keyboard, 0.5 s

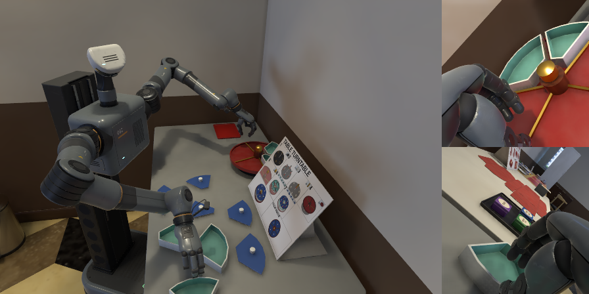R -63 767 560, 8 96 -28, 28 -29 -92, 26, tips 16 26 124, 25 69 125, 6 68 124, -13 40 67. L 147 698 1338, -1 100 0, -99 -1 17, 26, tips 17 -25 124, 25 -68 125, 6 -68 125, -13 -40 66. Base. Camera 841, 1 51 86, 100 -2 0

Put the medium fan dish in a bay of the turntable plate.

R> a5 f12 s6 k1 e3
